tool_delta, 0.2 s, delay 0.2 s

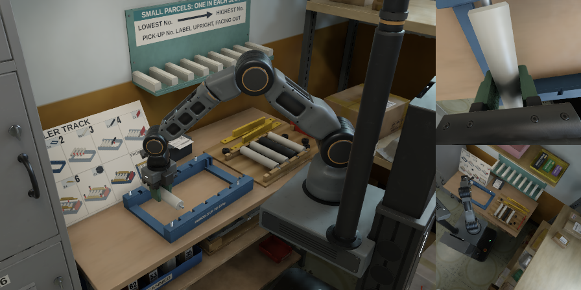R -171 760 990, 0 100 0, 70 -1 71, 31. Base. Camera 852, 0 51 86, 100 -1 0

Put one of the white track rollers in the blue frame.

R501486530500500500469 B500500500
